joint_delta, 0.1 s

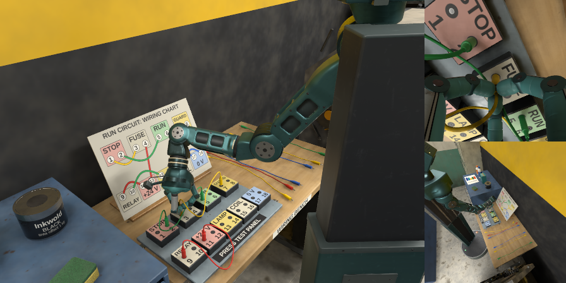R joints -72 29 66 40 -98 87, 154 449 64, 0 1 -100, 98 -18 0, 3, tips 0 -10 135, 10 6 135, -8 5 135. Torso joints 775. Base. Camera -655 310 757, 87 3 -48, 1 -100 -4

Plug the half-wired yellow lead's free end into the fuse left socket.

R499505467497519485497t500507497i490494494m509495494 T499 B500500500
